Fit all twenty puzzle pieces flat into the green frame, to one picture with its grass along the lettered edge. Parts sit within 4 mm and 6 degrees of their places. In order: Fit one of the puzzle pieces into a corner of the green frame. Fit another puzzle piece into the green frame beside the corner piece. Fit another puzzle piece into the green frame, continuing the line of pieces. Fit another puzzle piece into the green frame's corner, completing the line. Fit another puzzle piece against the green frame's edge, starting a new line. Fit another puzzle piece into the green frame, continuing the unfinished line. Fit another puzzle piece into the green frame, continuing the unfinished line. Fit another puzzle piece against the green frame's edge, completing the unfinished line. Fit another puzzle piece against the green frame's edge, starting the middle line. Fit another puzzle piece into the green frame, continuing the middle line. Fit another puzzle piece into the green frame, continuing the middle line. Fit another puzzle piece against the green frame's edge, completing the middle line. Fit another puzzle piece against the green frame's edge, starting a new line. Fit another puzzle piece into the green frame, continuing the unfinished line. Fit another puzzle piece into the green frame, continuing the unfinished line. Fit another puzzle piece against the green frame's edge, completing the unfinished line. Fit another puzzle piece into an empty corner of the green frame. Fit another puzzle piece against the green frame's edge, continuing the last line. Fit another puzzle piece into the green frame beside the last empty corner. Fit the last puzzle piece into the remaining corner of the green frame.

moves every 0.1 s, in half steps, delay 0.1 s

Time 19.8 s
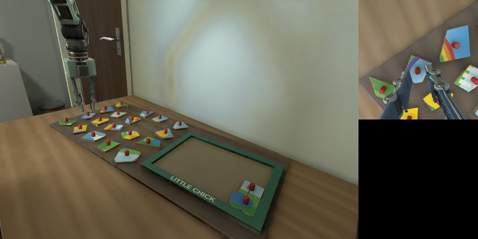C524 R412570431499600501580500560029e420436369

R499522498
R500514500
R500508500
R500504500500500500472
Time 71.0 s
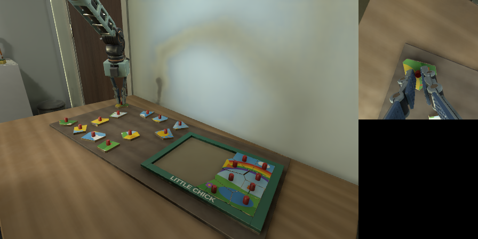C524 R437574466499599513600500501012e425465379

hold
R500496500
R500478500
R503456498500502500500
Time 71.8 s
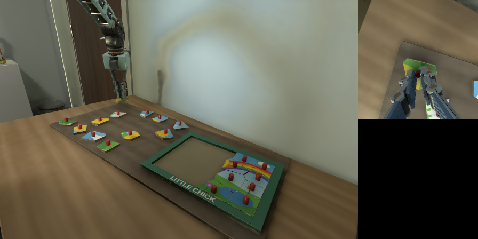C524 R440565462500599513600501493011e426454376

R571496393500552500500
R570496391498552501500
R570498391497552500500e506446467
R571498393497552500500e505454469
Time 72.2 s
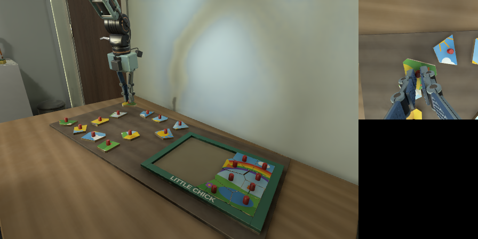C524 R454563440505599513590501457011e429437368

R571498393498552501500e511462470
R571498393498552501500e516468471
R571500390498552501500
R569500394498552501500
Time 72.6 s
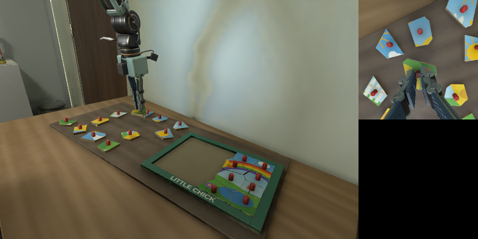C524 R472563414509599509563502423011e433426359

R571500390497554500500
R570500391497552500500
R569502394498550501500
R573502392500552500500
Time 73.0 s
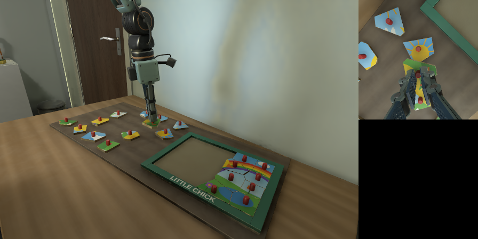C524 R487563390511599504529501404011e440422353

R571502390500554500500
R568502392497552500500
R569502394497552500500
R571504393500552500500
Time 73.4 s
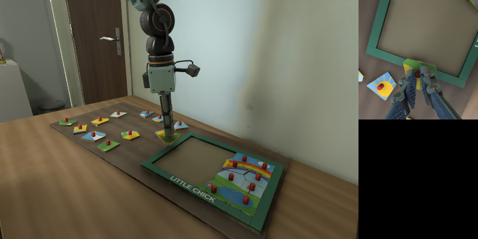C524 R501563370512599500494501400011e446422348

R568504395500550500500
R562504401499546498500
R545508429499534498500
R529514455500522500500
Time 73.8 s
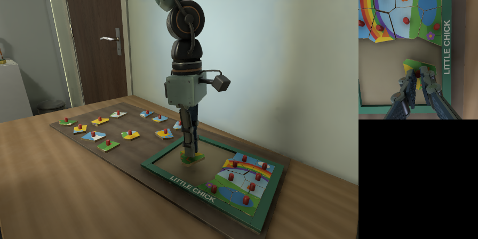C524 R517564345511599495454501411011e458424342

R513524481498510501500
R504526495
R501518502499500498500
R501506502
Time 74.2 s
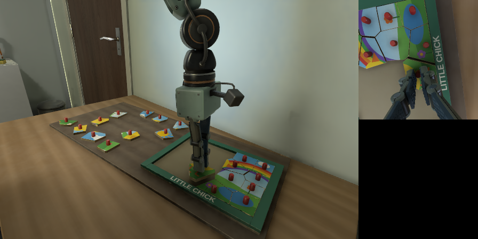C524 R519569341509599494448500414011e461428342

hold
hold
R498502501
R497504500
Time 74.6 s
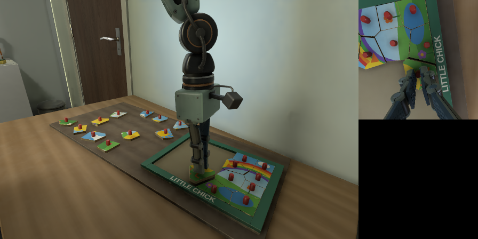C524 R519569341510599494448500414011e461428342

R499508498
R499512498
R500514497
R502512496
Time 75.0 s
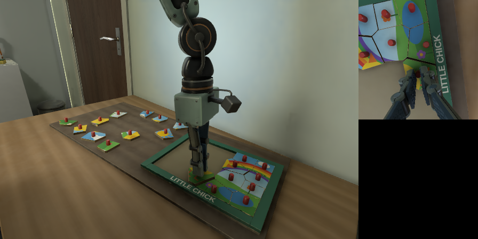C524 R519572341510599494448500414011e462430343

R502506496
hold
hold
R502502499500500500517
hold
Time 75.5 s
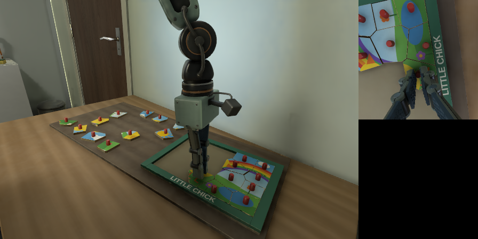C524 R519573341510599494448500414011e463430342

hold
hold
R500488500
R498468501
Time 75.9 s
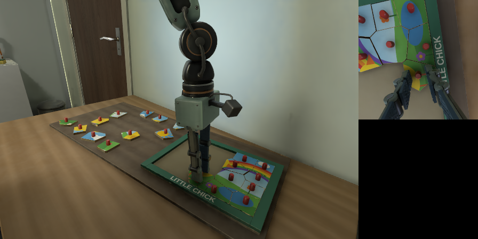C524 R519573340510599494448500414028e463430342

R490464510500498500500
R473482521501494502500
R451496542500490503500
R426498565500486503500
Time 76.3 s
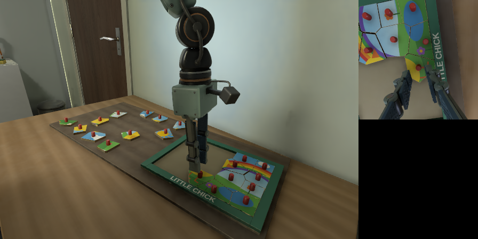C524 R517567343510599495450501413028e459426342

R409496582500482503500
R404496586501480504500
R404496583499480506500
R406498582499480506500
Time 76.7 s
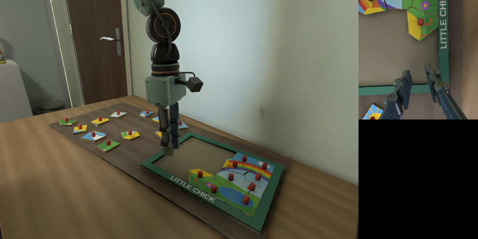C524 R496566361508600496463499407028e443422350

R403498584501480504500
R403500584501480504500
R406500582501480504500
R406500585501480504500
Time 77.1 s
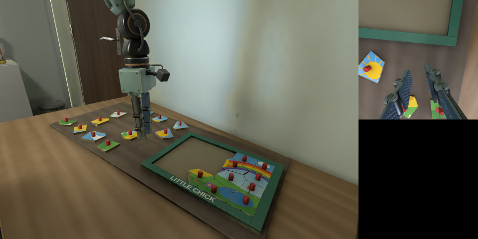C524 R478566376506600497476498403028e433421355

R404500586503480505500
R404504583503480505500
R404504583501480504500
R406504582501480504500
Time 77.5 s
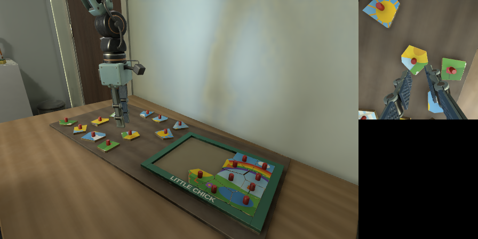C524 R457566395504600499491499400028e421423360

R408504581503480505500
R413504577503482505500e452522519
R426508565502484503500e460524519
R447516546502488503500
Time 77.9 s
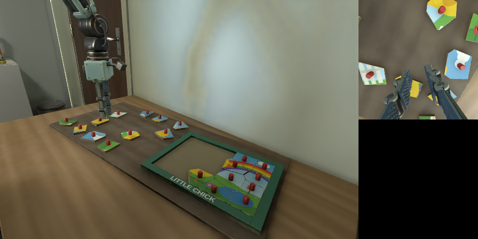C524 R437567412501600499506499400028e409428365

R473516524
hold
R497502502
hold
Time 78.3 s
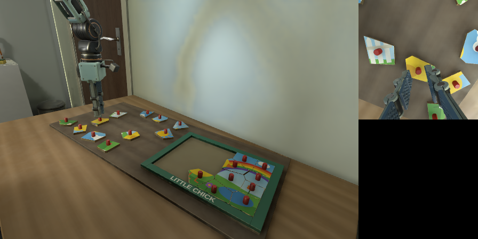C524 R429570419500600500511500401028e406432368

hold
R500510500
R500520500
R500522500
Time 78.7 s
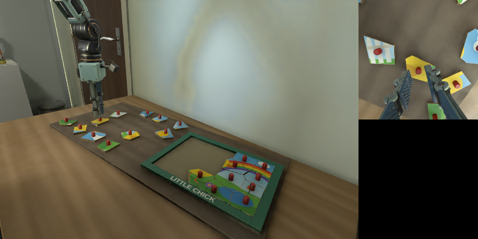C524 R429571418499600500511500401028e407433368

R500514500
R502508499
R502504499500498500472
hold
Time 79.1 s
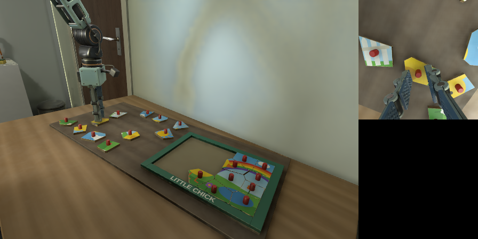C524 R429574418499600500511501401028e407434369

R500500500
hold
hold
hold
hold
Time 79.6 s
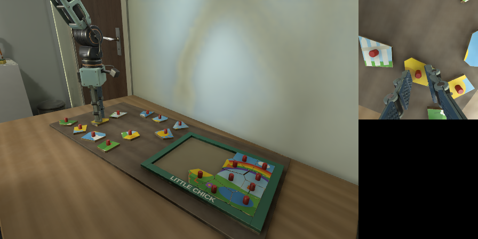C524 R429574418499600500512500401021e407434369

hold
hold
hold
R500496500
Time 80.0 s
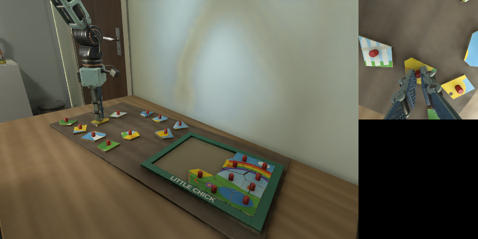C524 R429574418499600500512500401011e407434369

R500476500
R503456498
R518454487500494500500
R537462473500484500500
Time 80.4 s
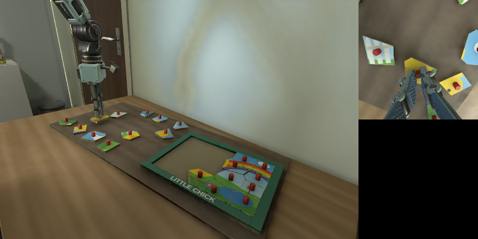C524 R429569418499600501512501401011e407431367

R568476454500472500500
R592488437500462500500
R602496430500458500500
R604498426499456498500
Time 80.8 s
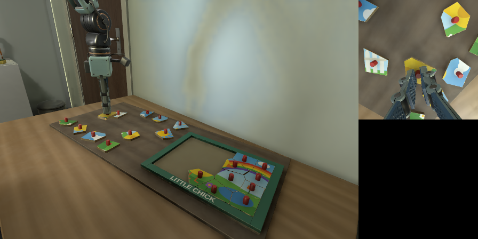C524 R443564409499600501530501405011e417424361

R603496427499456498500
R603498427497458500500
R607498426499458498500
R605500427500456500500
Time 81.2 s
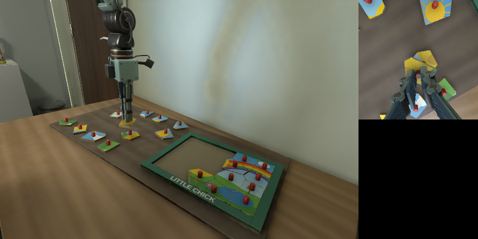C524 R465563393500600501559501420011e435420353

R599500429500456500500
R601500428499458498500
R604502428499458498500
R602504430500458500500
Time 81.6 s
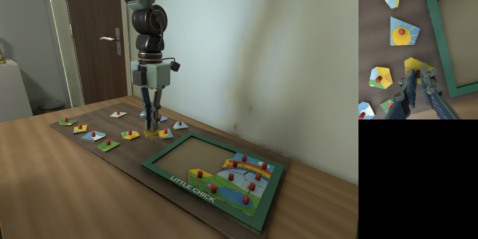C524 R488563378500600501582501443011e452420342

R604504428500456500500
R601502428500458497500
R599504429500458497500
R591506435500462500500
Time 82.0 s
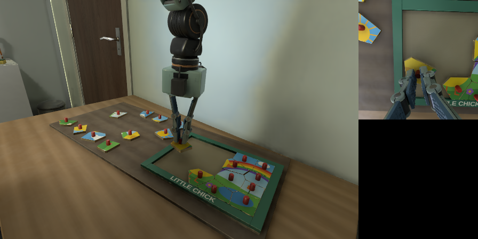C524 R513564360500600501597500476011e470425327

R568510451500472500500
R545514470500482497500
R519522489500490497500
R505526497
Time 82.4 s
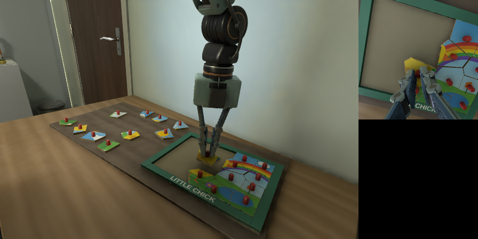C524 R526566351500600501600500494011e477431321

R500518500
hold
hold
hold
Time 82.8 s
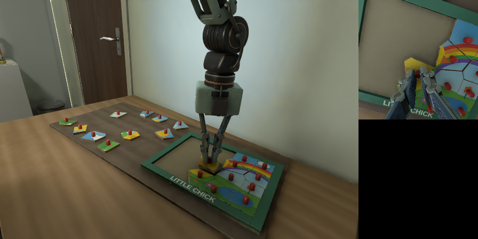C524 R526569351500600501600500495011e478432321

R500502500
R498504501498498501500
R498510501
R500514500
R502512496
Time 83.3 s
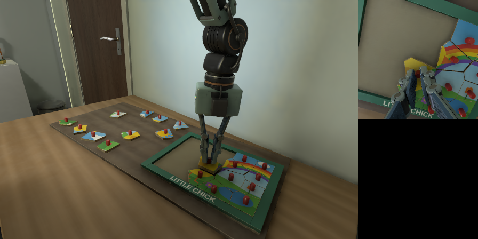C524 R526571351499600500600501496011e478433322

R504510495
R502506496
hold
hold
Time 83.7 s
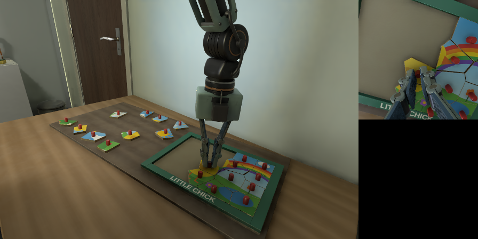C524 R527573351499600501600501496011e479434322

R499502498500500500517
hold
hold
hold
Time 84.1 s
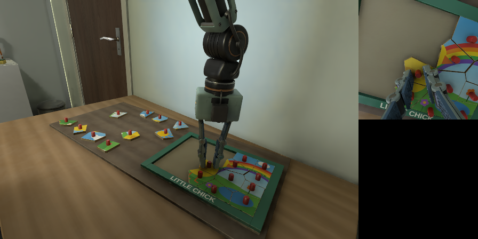C524 R527573351499600501600501496028e479434322

hold
hold
R501488502
R501470502
R492466506500496500500
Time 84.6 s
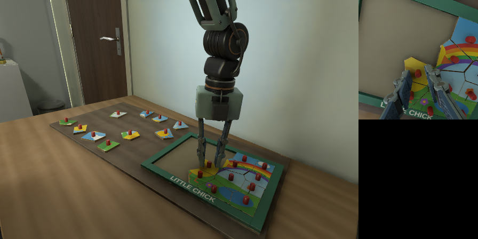C524 R527570351499600501600501496028e478432321

R472480513500492500500
R441494527501484502500
R409496545500474500500e460470531
R390496552498468501500e450468540
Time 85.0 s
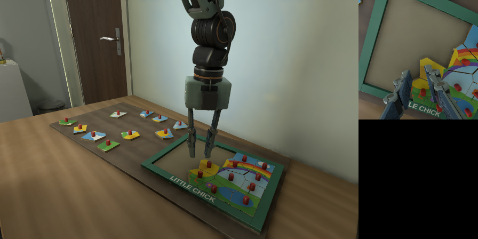C524 R515567356499600501600501508028e472427324

R383496554498466501500
R387496551500466500500
R385498555500466500500
R386498554500468500500
